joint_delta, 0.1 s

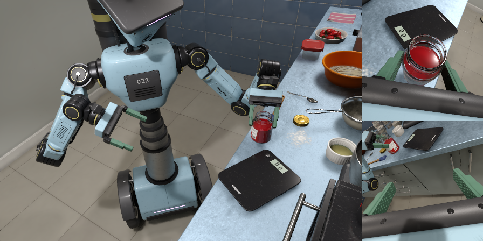R joints 42 32 -22 138 -108 78 23, 373 -55 152, 38 82 -44, 83 -51 -23, 110. L joints 13 35 36 130 71 -102 168, 397 382 95, 72 -38 -58, -46 -89 0, 71. Torso joints 181. Camera 1077 2 767, -76 10 -65, 21 97 -9

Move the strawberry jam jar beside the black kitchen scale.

R500500501500500500500500 L466474503508486518472490
